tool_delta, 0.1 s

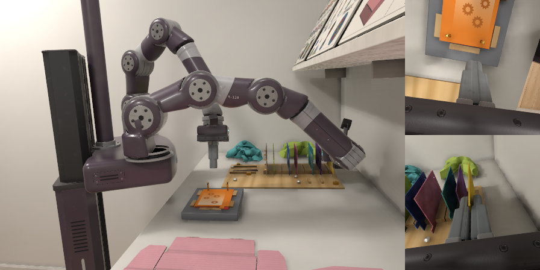R 416 251 1034, 21 18 96, 98 0 -21, 6. L 19 257 984, -5 97 -25, -98 0 20, 0. Base. Camera 356, -1 16 99, 100 6 0

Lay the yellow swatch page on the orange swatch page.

R490498433500501502494 L500500500 B500500500
